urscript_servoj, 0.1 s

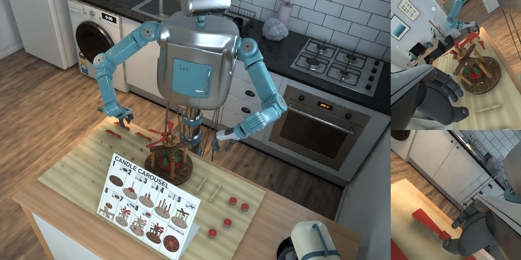R joints 25 51 -48 97 80 -103 -128, 260 -308 963, 1 0 -100, -96 27 -1, 14, tips 14 26 124, 15 67 125, 7 43 74. L joints 52 39 -31 85 87 -94 -54, 478 237 1180, 0 0 -100, -10 100 0, 21, tips 16 -29 125, 24 -64 125, 7 -65 126. Torso joints 508. Base. Camera 1481 278 2264, -70 -12 -70, -24 97 8
servoj([0.4405, 0.8843, -0.8453, 1.6999, 1.4017, -1.7946, -2.2411]) # right
rq_move(219) # right
set_thumb([0.014, 0.026, 0.124]) # right
set_index([0.015, 0.067, 0.125]) # right
set_middle([0.007, 0.043, 0.074]) # right
servoj([0.9150, 0.6799, -0.5448, 1.4796, 1.5130, -1.6477, -0.9393]) # left
rq_move(200) # left
set_thumb([0.016, -0.029, 0.125]) # left
set_index([0.024, -0.064, 0.125]) # left
set_middle([0.007, -0.065, 0.126]) # left
set_torso([0.508])
set_base([0.000, 0.000, 0.0000])

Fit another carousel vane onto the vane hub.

servoj([0.4289, 0.8722, -0.8506, 1.6653, 1.3895, -1.7745, -2.2459]) # right
rq_move(220) # right
set_thumb([0.015, 0.026, 0.124]) # right
rq_move(201) # left
set_thumb([0.016, -0.028, 0.124]) # left
